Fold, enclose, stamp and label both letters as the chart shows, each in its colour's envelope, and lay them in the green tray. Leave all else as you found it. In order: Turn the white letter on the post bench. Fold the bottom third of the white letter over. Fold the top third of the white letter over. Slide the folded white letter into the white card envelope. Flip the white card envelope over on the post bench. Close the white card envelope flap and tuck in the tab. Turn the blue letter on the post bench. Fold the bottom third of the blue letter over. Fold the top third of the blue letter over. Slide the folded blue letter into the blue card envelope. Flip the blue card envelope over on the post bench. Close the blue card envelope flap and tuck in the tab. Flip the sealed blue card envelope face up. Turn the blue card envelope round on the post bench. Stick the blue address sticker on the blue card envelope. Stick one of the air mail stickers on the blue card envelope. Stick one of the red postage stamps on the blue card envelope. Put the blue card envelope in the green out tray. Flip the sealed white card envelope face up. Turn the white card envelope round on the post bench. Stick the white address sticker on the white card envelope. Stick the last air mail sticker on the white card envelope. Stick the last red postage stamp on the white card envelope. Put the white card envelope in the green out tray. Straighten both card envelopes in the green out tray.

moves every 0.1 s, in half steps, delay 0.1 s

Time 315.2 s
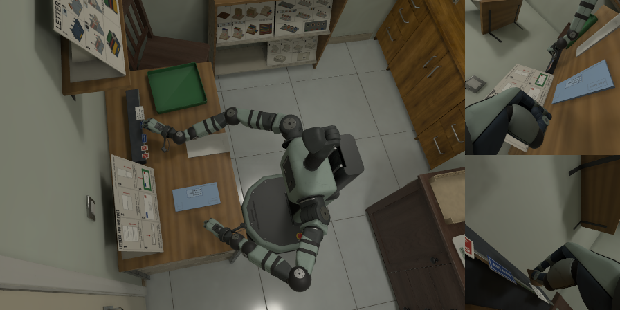C568 R418919460426559532446419523000t513534604i514542605m505537555r492534550e532895469 L509914337472594520577534445000t518463568i514460605m505463563r492466555e594850275

R527468484500488500500
R550484463502478498500t500510496m500501498r500501499
R568500447503472496500
R575504440501468496500
R576506436501466496500e530498547
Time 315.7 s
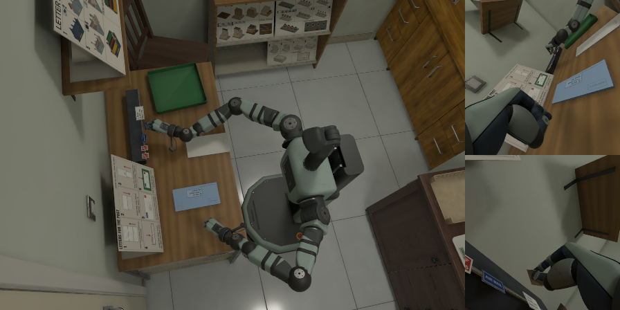C568 R429915451422560519441420512000t512534604i514542605m505538553r492534548e538891484 L509914337472594520576534445000t518463568i514460605m505463563r492466555e594850275

R576506436503466496500r500501499e528498541
R576508436503466496500e525496534
R576506436501466496500e524496530
R578506437501466496500 L503500508
R576506438503466496500 L505502521
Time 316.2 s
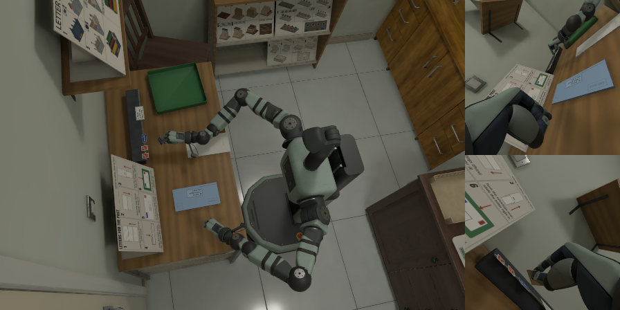C568 R449916433422563495437422492000t512534604i514542605m505538553r492535547e545890493 L509914337472594520577534445000t518463568i514460605m505463563r492466555e593850275

R576506436503466496500 L508502540
R574506436501466496500 L512504558
R574506438501466496500 L508514570
R574506438501466496500 L502528571
R574506436503466496500e507506505 L493542560500498500500
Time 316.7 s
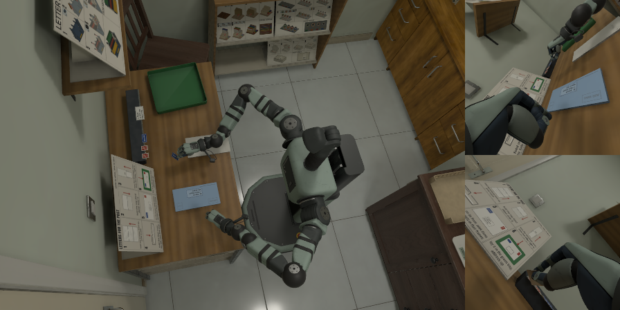C568 R470918414430566472441425471000t512534604i514542605m505538553r492535547e548888497 L510917351472594520577534445000t518463568i514460605m505463563r492466555e583848281

R574506436503466496500 L482550538
R574506436501466496500 L481546519
R574504436501466496500 L486534510
R576504434503466496500 L493520505
R574504436503466496500
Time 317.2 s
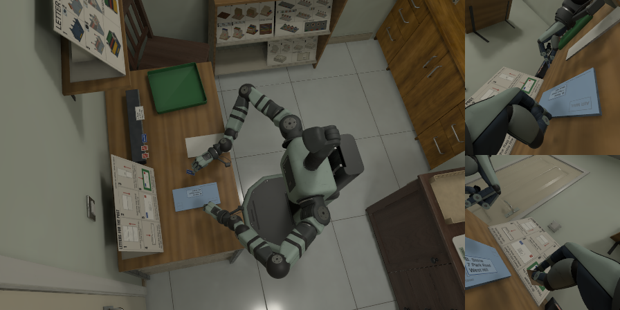C568 R488920398443568455449427455000t512534604i514542605m505538553r492535547e549889497 L506927359473594520577534446000t518463568i514460605m505463563r492466555e574853286

R574506436501466496500
R574506434501466496500
R570508437503468496500e479508475
R565514441503470496500e480514473
R551520455501476496500
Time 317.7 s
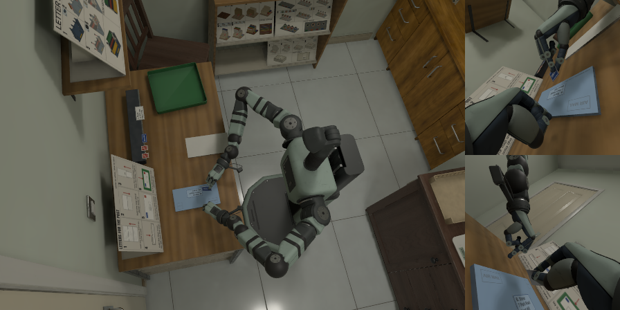C568 R510923378464571440464430438000t512534604i514542605m505538553r492535547e543890491 L506928359472594520577534446000t518463568i514460605m505463563r492466555e573854287

R527526478500488498500
R511524494500496500500
hold
hold
hold
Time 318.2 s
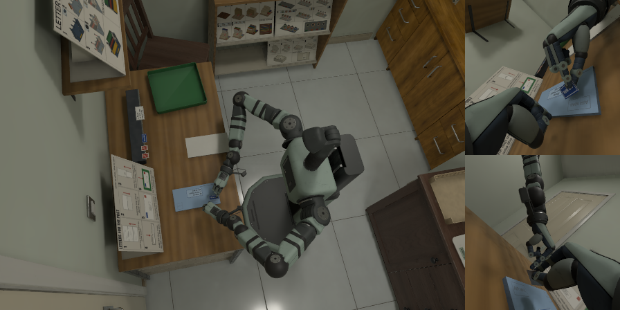C568 R515927373470572437469430435000t512534604i514542605m505538553r492535547e542893488 L506928359472594520577534446000t518463568i514460605m505463563r492466555e573854287

hold
R500500502
L500500498
R500500500
hold
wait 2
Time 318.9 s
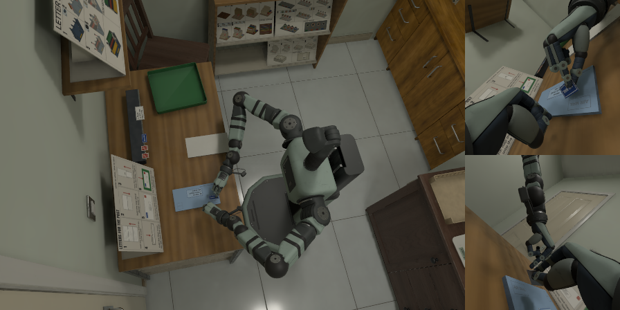C568 R515928374470572437469430435000t512534604i514542605m505538553r492535547e542893488 L506928359472594520577534446000t518463568i514460605m505463563r492466555e573854287

R497506493500498500500
R492516489500496500500
R494522489 L502498500
R497522493
R502518500
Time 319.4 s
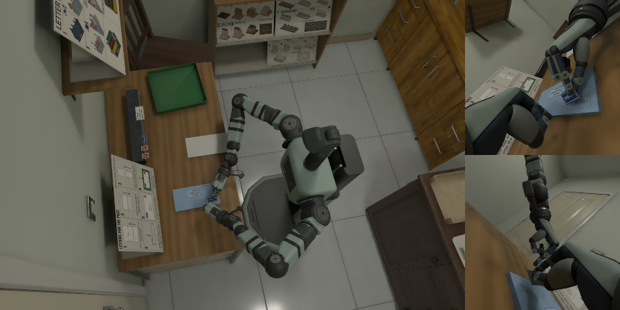C568 R513931372471572437470430435000t512534604i514542605m505538553r492535547e541894486 L506928359472594520577534446000t518463568i514460605m505463563r492466555e573854287

R503516505
R505514507
R503512505
R502506502
R502504500
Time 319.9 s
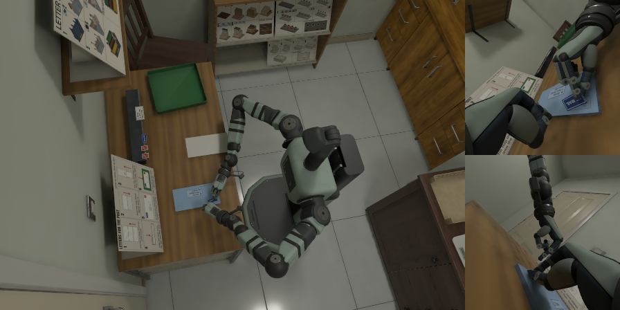C568 R514935373471572437470430435000t512534604i514542605m505538553r492535547e541896486 L506928359472594520577534446000t518463568i514460605m505463563r492466555e573854287

hold
R502502498
L502500502
L502504514
L502508529
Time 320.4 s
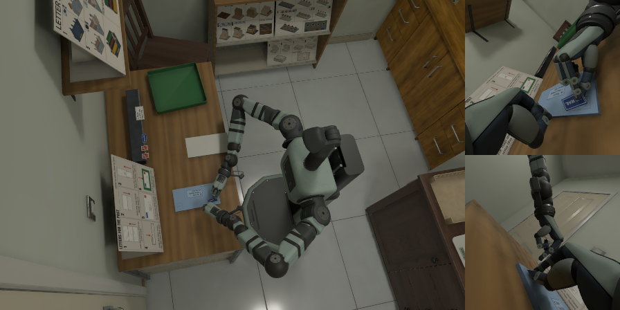C568 R514935373471572437470430435000t512534604i514542605m505538553r492535547e541896486 L506929360472594520577534446000t518463568i514460605m505463563r492466555e572854287

L502512541
L504516545e468516528
L503522537
L503526523
L503526510
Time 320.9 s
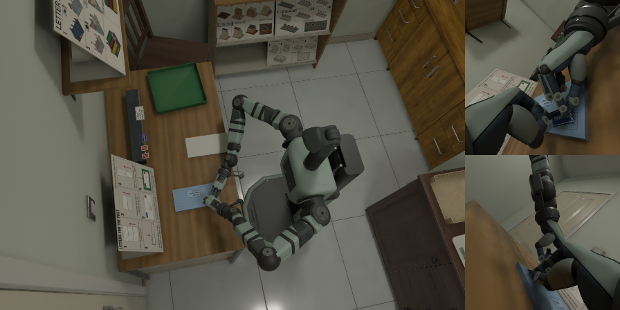C568 R514936373471572437470430435000t512533604i514542605m505538553r492535547e541897486 L506933369472594519577534446000t518463568i514460605m505463563r492466555e566856293

Rt499510496r499501500 L504524503
L504518499
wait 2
Rt498509497i501492497
Rt499503499i500497499
R502498498t500499500i500501500 Li500498501
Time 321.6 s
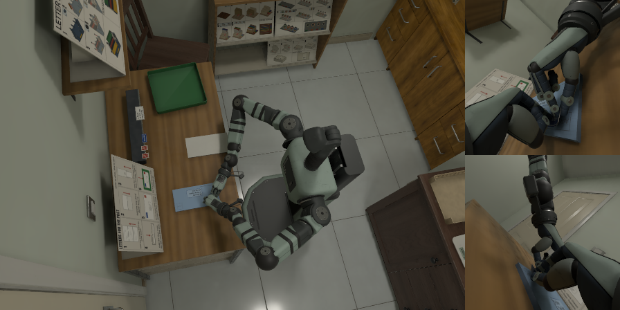C568 R513935373471572437470430435000t513532604i514542605m505538553r491536547e541897486 L506935370471594520577535447000t518463568i515461604m505463563r492466555e564859294

hold
Rt500499500i500501500
Rt500498500
Rt501496500i500502500
R502500500t500491500i499508499m500499502r500499502
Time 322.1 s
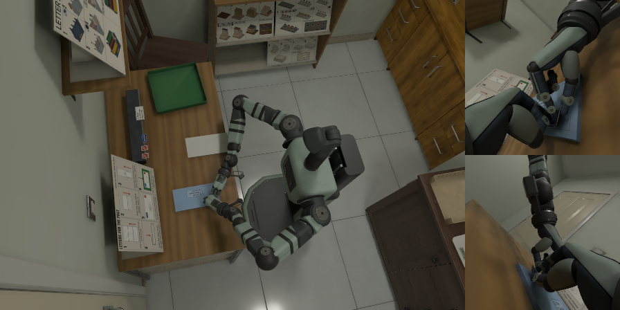C568 R514935372471572437470430435000t512531604i514545606m505538553r491536547e541896486 L506935370471594520577535447000t518463568i515461604m505463563r492466555e564859294

Rt501490500i499511499m500499503r500499504 Li499497501
Rt501489501i499509500m500499506r500499504
Rt501489501i500504500m500499504r501499505
Rt501489502i500500501m500500502r501499504
R502500502t501488502m500500502r500499504
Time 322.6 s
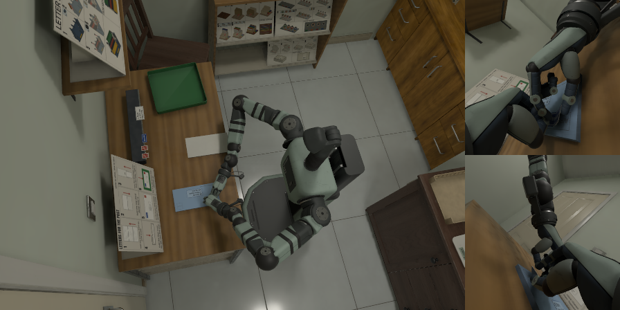C568 R514935372471571436470430435005t512527603i513553605m505537557r491535552e541896485 L506935370472594521577535447000t518463568i514460605m505463563r492466555e564859294

Rt501488502i499500501r500499502
R502500502t501488502
R500500502m500500502
R500500502t501489502
R500500502m500500502
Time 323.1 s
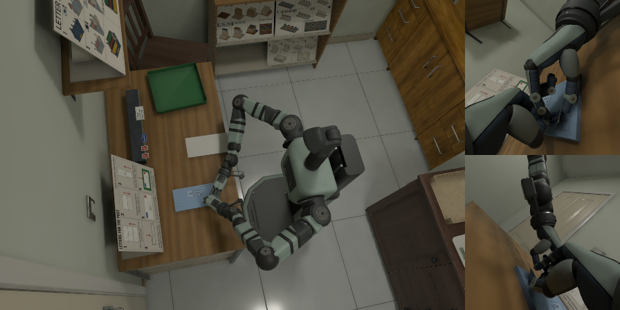C568 R514934372471571436470430435009t513523604i513553606m505537559r492534555e541896486 L506935370471594521577535447000t518463568i514460605m505463563r492466555e564859294

R501500504m500500502
R509502507t500491501i500500499
R518502513t499492501
R526498518500504500500t499493501
R527490520500510500500t500494501
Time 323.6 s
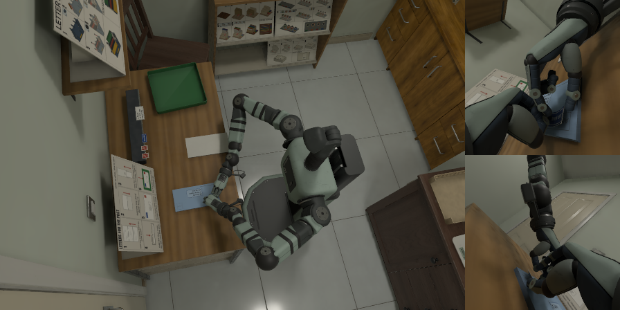C568 R516933373471571436470430435012t513520605i513552605m505536562r492534555e542896487 L506935370472594521577535447000t518463568i514460605m505463563r492466555e564859294

R523468522498526502500t500496501i500501501
R510448528495542503500t500504500 L502510498
R482448542497544504500t500509499e517522509 L502496498
R455456556498540502500t500510499e518508515 L506482501
R442458562498538502500t500508499 L523480507
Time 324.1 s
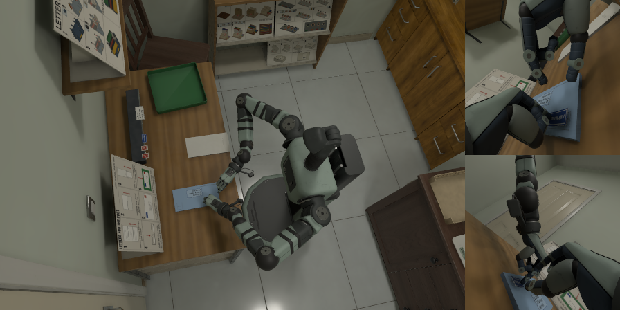C568 R516923383452570447454428448012t513520605i513553606m505536562r492534555e547899492 L507935370472594520577534446000t518463568i514458605m505463563r492466555e565857294

R442458562497536504500 L541490510i500501500
R443460558497534504500 L533510507i500502499
R448466551497532504500 L514522502
R460474539497526504500 L504504501
R474482525498516502500 L503474496i500501500
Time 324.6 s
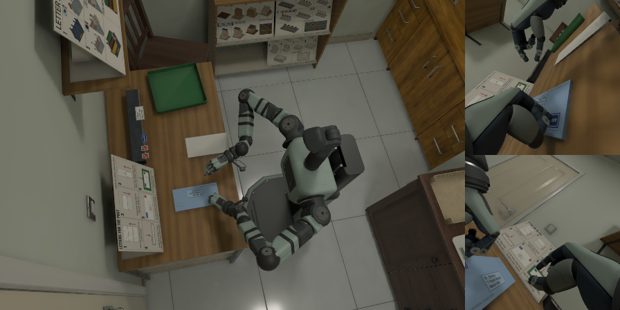C568 R502914398437568462442426465007t513526605i513553606m505536562r492534555e549896494 L513935372472594520577534446000t518463568i514460604m505463563r492466555e565858293

R488490512 L512448486i500502500
L524430475i500501500e547456470
L529424468i500499500
R504498499500502500500 L529432468
L522448475i500499500
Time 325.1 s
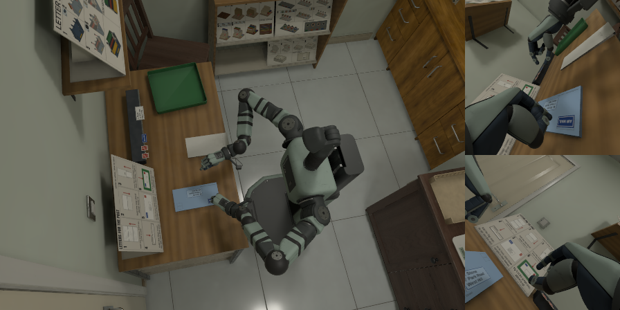C568 R498911402434567466441426469006t513526605i513553606m505536562r492534555e549896495 L516922367472594520577534446000t518463568i515460604m505463563r492466555e574849288

R502500498 L514466484
L507482493i500499500
hold
Li500499500
Li500499500
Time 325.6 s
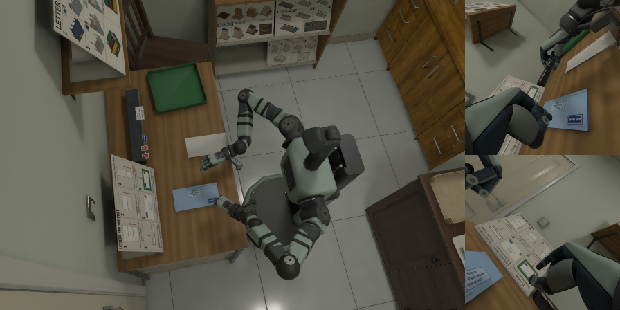C568 R498911401434567466440426470006t513526605i513553606m505536562r492534555e548896494 L519914363472594519577534446000t518463568i515462604m505463563r492466555e582844285

hold
Li500499500
hold
R504500499 Li500499500
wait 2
Li499500500
hold
R493500503500502502500t500497500i500502500 Li500499501
R478504509500508502500t500496500i500504500 Li500498501
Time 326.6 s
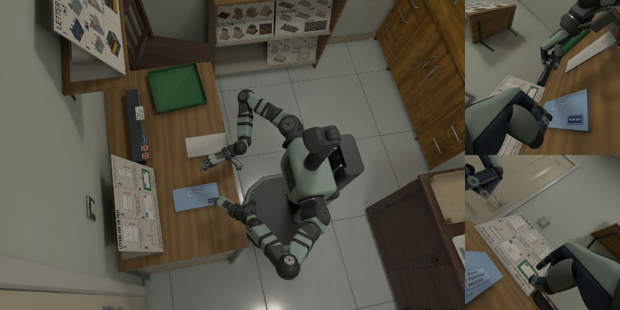C568 R498912401434567466440426470006t513526605i513553606m505536562r492534555e548897494 L519914363472594519577534446000t518463568i515462604m505463563r492466555e582844285

R459508516500518502500t500496500 Li500498501
R440512524499526504500
R425516530499530504500e484522469
R418518533501532504500e483522465
R418518533499532504500e479520461
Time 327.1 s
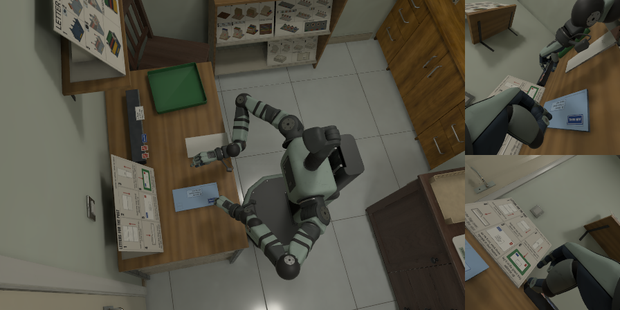C568 R482915408426565481437424483012t513522605i513557606m505537562r492534555e544901487 L519914363472594519577534446000t518463568i515460605m505463563r492466555e582843285

R418516533499534504500e476518454
R416516532499534504500e477518450
R416516532499534506500
R416518532499532506500
R417516530499532506500
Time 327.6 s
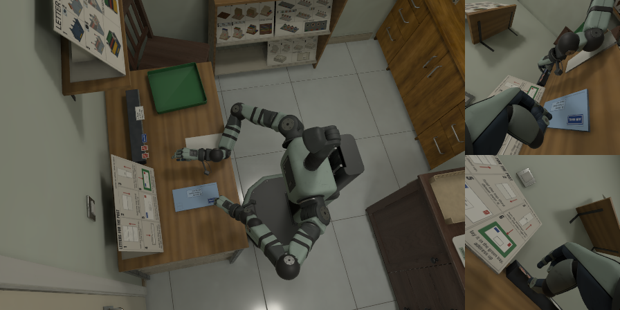C568 R458920418421562504438421503012t513522605i513557606m505537562r492534555e538905474 L519914363472594519577534446000t518463568i515460605m505463563r492466555e582843285

R417516530501532504500
R419514531501532504500e482516429
R427514530499524504500e489516438
R440518524500514502500e495512451
R455516520
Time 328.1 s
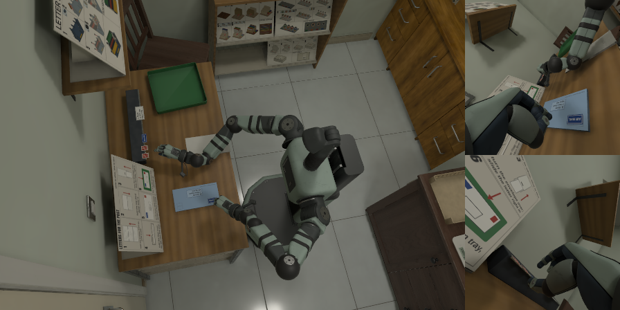C568 R438925426423559524444419518012t513522605i513557606m505537562r492534555e534908461 L519914363472594519577534446000t518463568i515460605m505463563r492466555e582843285

R467516515500502500500
R478514513
R489510506
hold
hold
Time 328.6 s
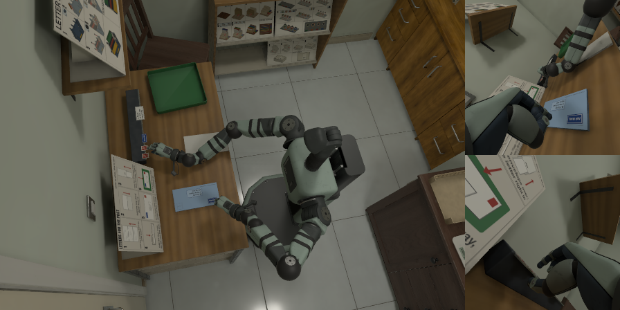C568 R430928429423558527445419519012t513522605i513557606m505537562r492534555e534909454 L520914363472594519577534446000t518463568i515460605m505463563r492466555e582844285

hold
R493506509
R486506512
R484504514
R484500512
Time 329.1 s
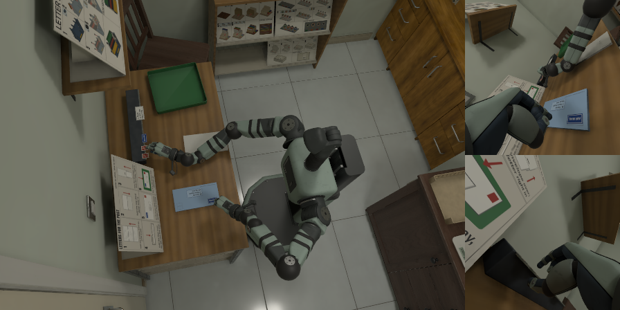C568 R427929431424559527445419519012t513522605i513557606m505537562r492534555e533908454 L519914363472594519577534446000t518463568i515460605m505463563r492466555e582844285

R487498508
R491496507
hold
hold
hold
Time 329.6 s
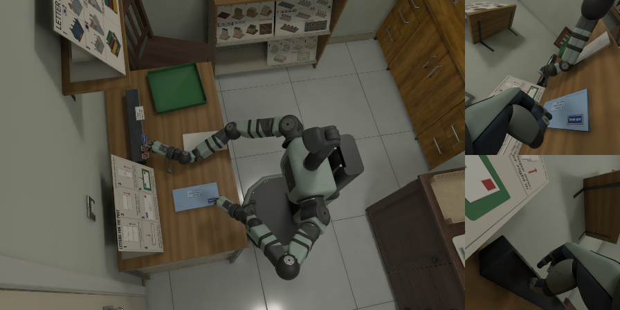C568 R425929432424559527444419519012t513522605i513557606m505537562r492534555e533908453 L519914363472594519577534446000t518463568i515460605m505463563r492466555e582843285

hold
Rt500503500i500497500
Rt500506500i500493500
hold
Rt500505500i501493500
Rt500505500i501493500
Rt500505500i501493500
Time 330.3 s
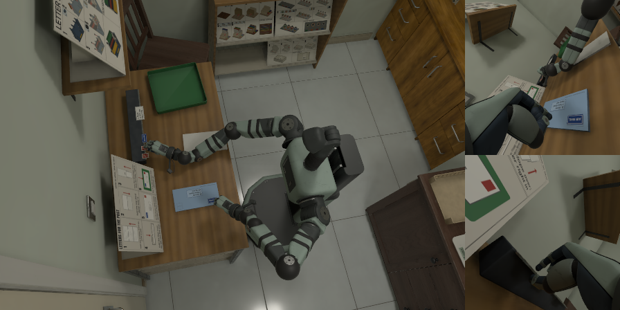C568 R425929432424559527444419519002t513528605i514549606m505536562r492534555e533908453 L519914363472594519577534446000t518463568i515460605m505463563r492466555e582843285

Rt500505500i501493499
Rt500505500i500497499
R502498500t500503499i501494498
Rt500507497i501491497m500500499r500500499
Rt501512495i502487495m500500497r500500497
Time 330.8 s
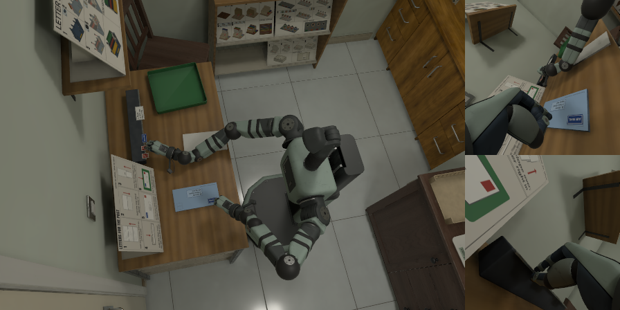C568 R425928432424559527445419519000t513531605i514544606m505536562r492534555e533908453 L519914363472594519577534446000t518463568i515460605m505463563r492466555e582843285

Rt502513495
Rt501513495m500500497
Rm500500497r500500498
Rt501510496r500500498
Ri502487495m500500497r500500498
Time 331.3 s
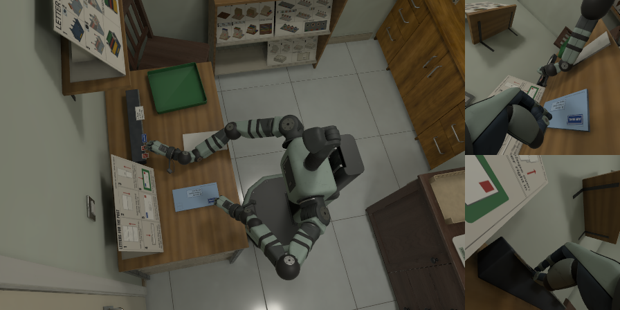C568 R425928432423558527445419519000t513534604i514544606m505537558r492534552e533908453 L519914363472594519577534446000t518463568i515460605m505463563r492466555e582843285

hold
R502500500t501509497m500500497r500500498
R500494500
R500484500
R498476500m500501498r500501499
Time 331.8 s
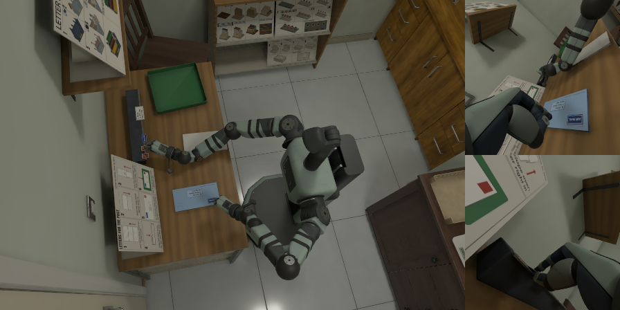C568 R424927432423559527445419519000t513533604i514542605m505537554r492534549e532907453 L519914363472594519577534446000t518463568i515460605m505463563r492466555e582843285

R496470499
R494460499
R496456497500498500500
R512468484500486498500t502510496i502491496r500501499e500496526
R529482466500474498500e512504546
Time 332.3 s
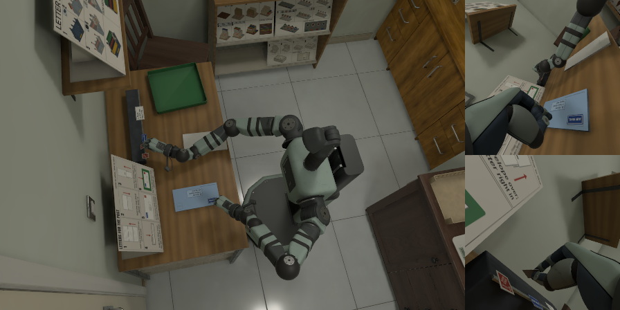C568 R423918431423559525444419518000t512533604i514542605m505538553r492535548e531903455 L519914363472594519577534446000t518463568i515460605m505463563r492466555e582843285

R544496450502462498500e518508557
R551502441503452496500e521506562 L502498500
R556506435503448494500e520502557
R556508433503448496500e519498549
R554508431503448496500e515494538
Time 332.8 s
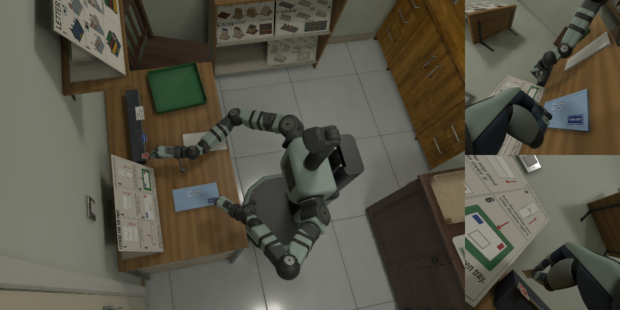C568 R435918415421561495439421493000t513535603i515542605m505538553r492536547e536904470 L519914363472594519577534446000t518463568i515460605m505463563r492466555e582843285

R552508431503448494500e510492528
R552508431503448494500
R552508433503448494500t503508498i501489496r500501499 L500500500
R552508433503448494500 L485500494
R550506433503448496500 L466500485
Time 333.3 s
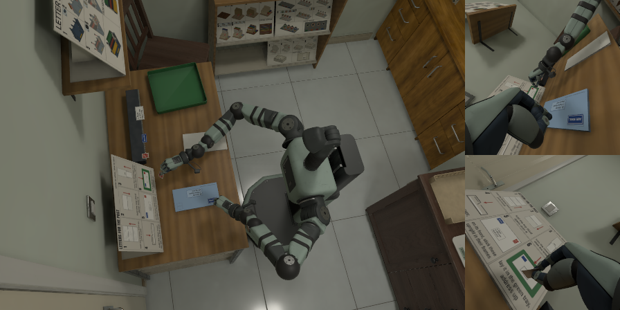C568 R451921393437566459448425460000t514534604i516542605m505538553r492536547e538901478 L518914363472594519577534446000t518463568i515460605m505463563r492466555e581844285

R550508433503448496500e488492484 L443502476
R549506430503448494500t502510496e485494476 L426504469
R549506430503448494500 L416504466
R548506432503448496500 L412504465
R548512436503452496500 L410504463
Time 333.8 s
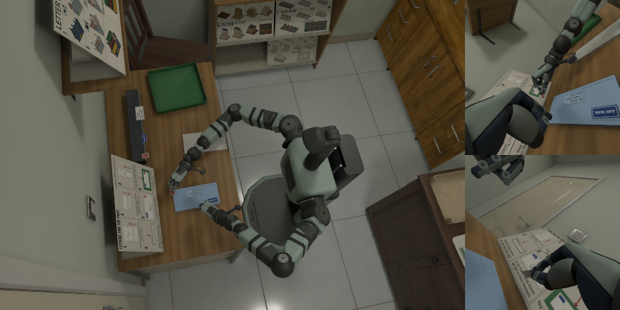C568 R464923373466569436470428438000t514534604i517541605m505538553r492536546e534898472 L497915355473594519577534446000t518463568i515460605m505463563r492466555e575847288

R540518445503460496500 L412504465
R525524465500474498500 L412508467e456534528
R512524488500490498500 L415518474500500502500
R504516501 L430540492
R502504502 L450554509
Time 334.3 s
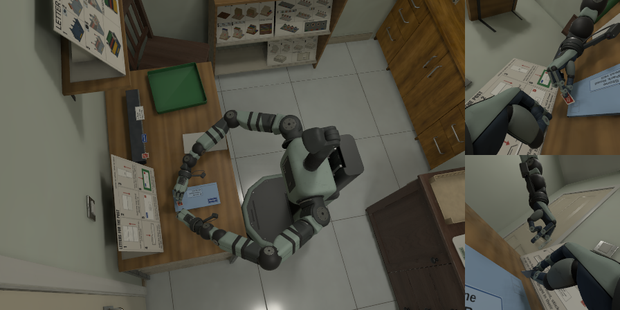C568 R470929365481570431481429432000t514534604i517541605m505538553r492536546e531898464 L475918348472594520577534446000t518463568i515460605m505463563r492466555e567853294

L470550514
Rt503510496 L484534510
L495516505
hold
hold
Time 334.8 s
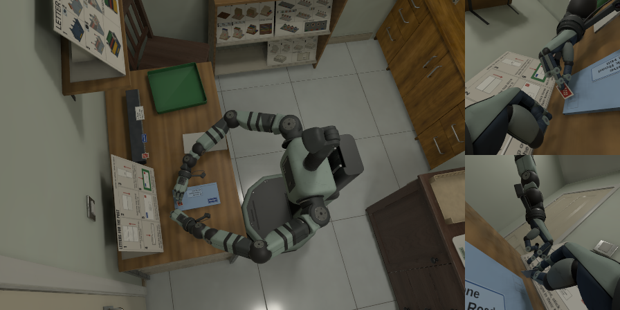C568 R470929365481570431481429432000t514534604i517541605m505538553r492536546e531898464 L468928350472594520577534446000t518463568i515460605m505463563r492466555e559862300

hold
R502498500
R499504494500494500500t504508497i499492496
R494514485500484500500t503506498i499493497
R494520487500482502500t502505498i499494497r500500501
R499522496500488502500i499495498m500500501
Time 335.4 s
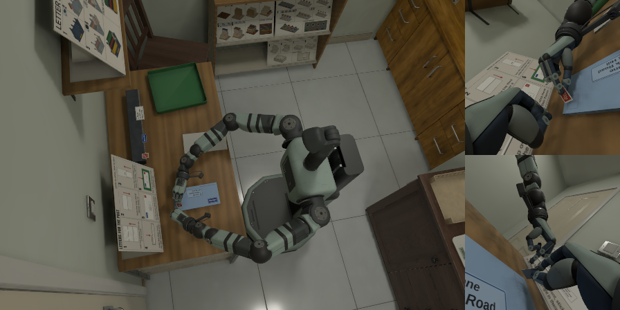C568 R469932363487570430487428431000t514534604i515542605m505538553r492536546e530898458 L468928350472594520577534446000t518463568i515460605m505463563r492466555e559862300

R504520503t501504499i500495498r500499501
R505518507i500496499m500500502r500499501
R505512507t501504499r500499502
hold
Rm500500501
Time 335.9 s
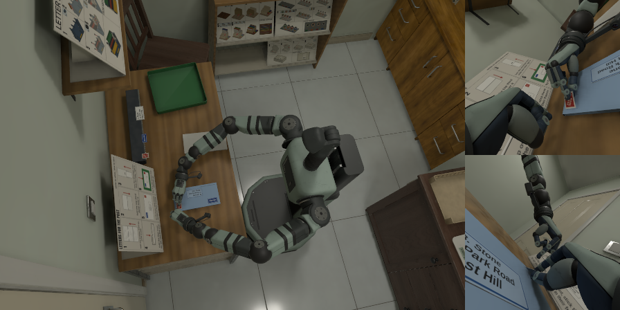C568 R470936364488570429489428431000t514533604i514543605m505538554r492535549e530900457 L468928350472594520577534446000t518463568i515460605m505463563r492466555e559862300

hold
Rm500499501
R502498500502496500500t502504499
R502492498502490500500r500500501
R502490498500484500500m500500501
R502494498500480500500
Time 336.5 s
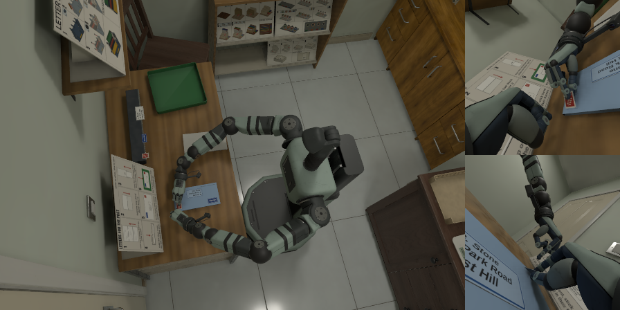C568 R470935364492570429493429430000t514532604i514542605m505537556r492535550e529899455 L468928350472594520577534446000t518463568i515460605m505463563r492466555e559862300

R502502498500482500500
R504504499500490500500
R504504501
R504502501 L502498500
R504502501
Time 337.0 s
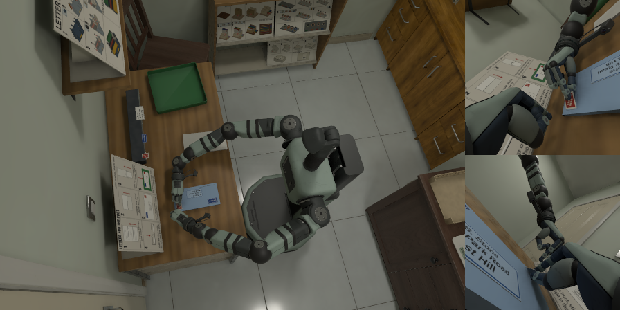C568 R470936363499570428500428430000t514533604i514543605m505537556r492535550e528897447 L468928350472594520577534446000t518463568i515460605m505463563r492466555e559862300

hold
Rt500504499
L503502507
R504500501 L506506517
R504498501 L510510530
R502496500 L511514538
L511518536
